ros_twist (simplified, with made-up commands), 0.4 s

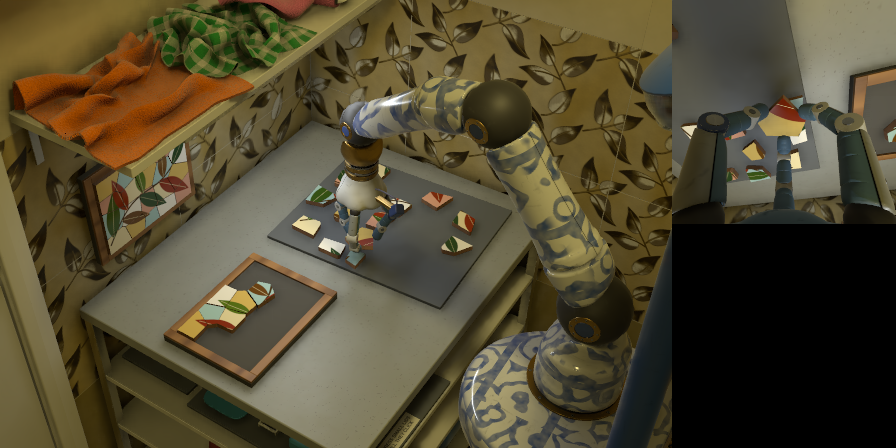R 519 -83 69, 0 -1 -100, 70 71 -1, 40, tips 0 -29 147, 24 14 147, -25 14 147. Base. Camera -162 1028 1206, 42 -63 -65, -84 -55 -1

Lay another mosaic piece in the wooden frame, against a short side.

twist: {linear: {x: 0.104, y: 0.234, z: -0.007}, angular: {x: -0.01, y: -0.01, z: -0.26}}
gripper: {position: 0.025}
thumb: {thumb_x: 0.000, thumb_y: 0.000, thumb_z: 0.000}
index: {index_x: 0.000, index_y: 0.000, index_z: 0.000}
middle: {middle_x: 0.000, middle_y: 0.000, middle_z: 0.000}
cmd_vel: {linear: {x: 0.000, y: 0.000}, angular: {z: 0.000}}
